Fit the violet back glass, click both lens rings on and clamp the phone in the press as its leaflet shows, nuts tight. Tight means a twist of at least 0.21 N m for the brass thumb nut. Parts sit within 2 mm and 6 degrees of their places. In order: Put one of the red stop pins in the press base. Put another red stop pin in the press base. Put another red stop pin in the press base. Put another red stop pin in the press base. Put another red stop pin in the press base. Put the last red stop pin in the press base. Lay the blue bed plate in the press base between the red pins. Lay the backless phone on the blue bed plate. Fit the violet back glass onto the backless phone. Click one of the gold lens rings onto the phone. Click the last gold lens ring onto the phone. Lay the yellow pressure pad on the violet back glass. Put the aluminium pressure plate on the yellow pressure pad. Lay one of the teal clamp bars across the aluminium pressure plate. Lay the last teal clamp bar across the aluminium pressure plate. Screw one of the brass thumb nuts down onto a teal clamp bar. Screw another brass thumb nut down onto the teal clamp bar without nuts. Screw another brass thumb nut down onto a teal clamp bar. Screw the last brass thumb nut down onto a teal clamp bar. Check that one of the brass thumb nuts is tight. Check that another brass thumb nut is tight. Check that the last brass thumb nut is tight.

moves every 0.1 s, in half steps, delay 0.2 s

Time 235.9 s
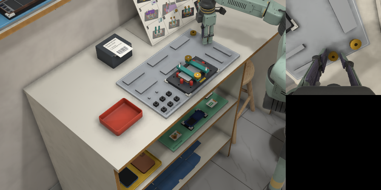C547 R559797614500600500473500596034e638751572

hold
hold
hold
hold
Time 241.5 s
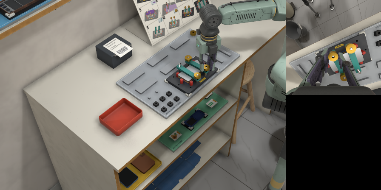C547 R553785553500600500401500485027e642731565

R499502503500620500500e499506503
R499502503500622500500e500498500
R499502503500620500500e500502500
R501502502502620499500e501496497
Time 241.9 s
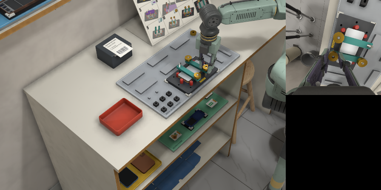C547 R553785553500600499425500566027e642731565

R501502502502620499500e500500500
R501502502500620500500e500500500
R501502502500622500500e500500500
R501502502502624499500e499506503
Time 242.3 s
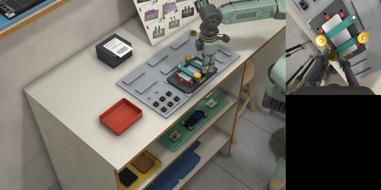C547 R553785553500600500502500600027e642731565

R500502500502622499500e500500500
R500502500502620499500e500500500
R500502500502622499500e500498500
R500502500500620500500e501494497
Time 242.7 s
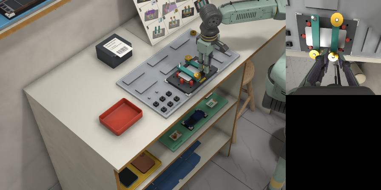C547 R553785554500600500579500562027e643731565

R500502500500622500500e500500500
R500502500500620500500e499496498
R500502500500622500500e500500500
R500502500500624500500
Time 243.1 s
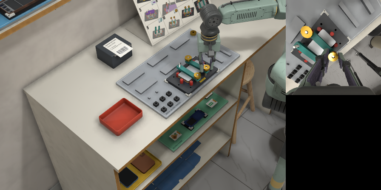C547 R553785553500600500598500481027e643730565

R500502500500614500500
R500502500500574500500
R500502500500528500500
hold
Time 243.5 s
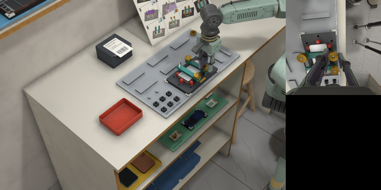C547 R554785553500600500552500415027e644725562

hold
R498502501500448500510
R498502501500398500508
R498502501500378500500e486558528
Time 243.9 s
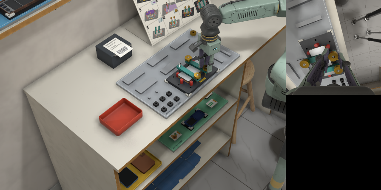C547 R553785553500600500550500413027e643727563

R500500500502376499500
R499500498500374500500
R500500500499376498500e492528512
R501500502499378498500e495510504
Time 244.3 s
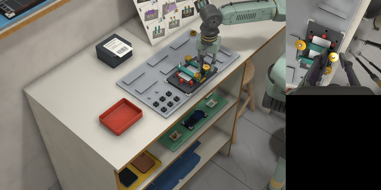C547 R553785553500600500599501483035e641740569

R500500500502374499500e499494498
R498500501500376500500e496502502
R500500500500376500500e499494498
R500500500500374500500e497498499
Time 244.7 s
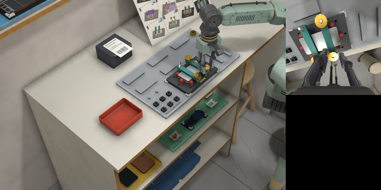C547 R553785553500600500576500566035e641740569

R500500500500378500500e500500500
R498500501500376500500e499496498
R500500500500374500500e498502501
R500500500500378500500e499496498
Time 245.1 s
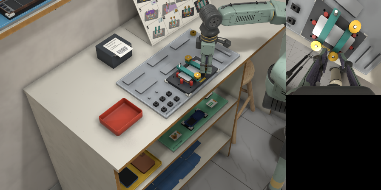C547 R553785553500600500495500600035e641740569

R499500498500376500500e497508503
R500500500500374500500e500502500
R500500500500376500500e498502501
R500500500499376498500e500496500
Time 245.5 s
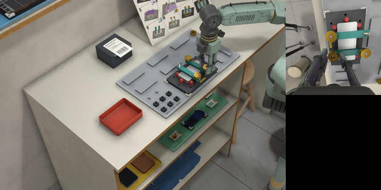C547 R553785553500600500419500559035e641741570

R499500498500378500500e499494498
R500500500500376500500e500502500
R502500499500376500500e501496497
R500500500500374500500e499508503
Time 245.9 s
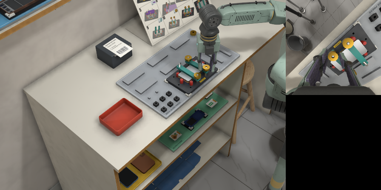C547 R553785553500600500403500475035e641740569

R500500500500394500487e501492497
R500500500500476500500e510466487
R500500500500566500500e512444477
R500500500500616500500e508440474
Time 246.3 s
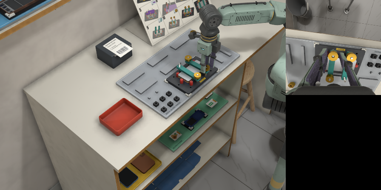C547 R553785553500600500450500413033e641738568

R500500500500622500500e505470487
R500500500500626500500e501496497
R500500500500622500494e500500500
R500500500500624500500e498502501
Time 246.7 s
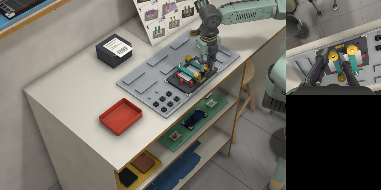C547 R553785553500600500403500474027e642731565

R500500500500624500500e501502502
R500500500500626500500e499504503
R500500500500626500500e498502501
R500500500500624500500e500494496
